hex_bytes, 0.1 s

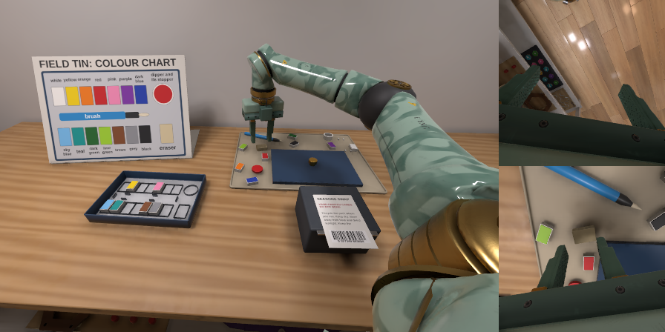R 37 317 558, 0 100 1, 98 0 21, 41. L -340 263 -187, 2 100 -2, -69 0 -72, 110. Base. Head -46 37. Camera 368, 0 61 79, 100 0 0

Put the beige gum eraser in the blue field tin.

80681080580A803815A14800800800800800800000800800800800800
